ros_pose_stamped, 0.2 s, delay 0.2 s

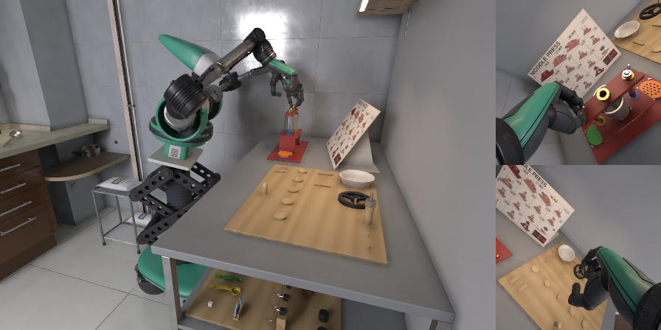R 470 -234 328, 6 0 -100, 100 1 6, 17, tips 17 24 106, 17 70 108, 6 43 74, -10 40 66, -21 39 59. L 551 239 235, 0 0 -100, -92 40 0, 8, tips 14 -34 124, 24 -58 126, 6 -57 124, -10 -40 60, -20 -39 55. Base. Camera 393 -1259 447, -5 94 -35, 100 6 0
right_pose: {position: {x: 0.4704, y: -0.2341, z: 0.3279}, orientation: {x: 0.703, y: 0.711, z: 0.019, w: 0.020}}
right_gripper: {position: 0.0170}
right_thumb: {thumb_x: 0.0167, thumb_y: 0.0244, thumb_z: 0.1062}
right_index: {index_x: 0.0170, index_y: 0.0696, index_z: 0.1079}
right_middle: {middle_x: 0.0059, middle_y: 0.0433, middle_z: 0.0741}
right_ring: {ring_x: -0.0095, ring_y: 0.0399, ring_z: 0.0657}
right_little: {little_x: -0.0210, little_y: 0.0388, little_z: 0.0594}
left_pose: {position: {x: 0.5513, y: 0.2389, z: 0.2346}, orientation: {x: 0.548, y: -0.836, z: -0.002, w: 0.002}}
left_gripper: {position: 0.0081}
left_thumb: {thumb_x: 0.0142, thumb_y: -0.0344, thumb_z: 0.1240}
left_index: {index_x: 0.0244, index_y: -0.0578, index_z: 0.1255}
left_middle: {middle_x: 0.0060, middle_y: -0.0571, middle_z: 0.1241}
left_ring: {ring_x: -0.0097, ring_y: -0.0402, ring_z: 0.0602}
left_little: {little_x: -0.0205, little_y: -0.0394, little_z: 0.0546}
base: {forward: 0.0000, left: 0.0000, turn_left: 0.000}

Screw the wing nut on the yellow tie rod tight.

right_pose: {position: {x: 0.4710, y: -0.2348, z: 0.3273}, orientation: {x: 0.703, y: 0.711, z: 0.019, w: 0.020}}
right_gripper: {position: 0.0172}
right_index: {index_x: 0.0170, index_y: 0.0688, index_z: 0.1078}
right_middle: {middle_x: 0.0057, middle_y: 0.0433, middle_z: 0.0740}
right_little: {little_x: -0.0208, little_y: 0.0388, little_z: 0.0594}
left_pose: {position: {x: 0.5517, y: 0.2386, z: 0.2342}, orientation: {x: 0.126, y: -0.992, z: -0.001, w: 0.000}}
left_gripper: {position: 0.0000}
left_thumb: {thumb_x: 0.0170, thumb_y: -0.0502, thumb_z: 0.1185}
left_index: {index_x: 0.0225, index_y: -0.0492, index_z: 0.1225}
left_middle: {middle_x: 0.0056, middle_y: -0.0533, middle_z: 0.1216}
left_ring: {ring_x: -0.0097, ring_y: -0.0407, ring_z: 0.0575}
left_little: {little_x: -0.0206, little_y: -0.0391, little_z: 0.0529}
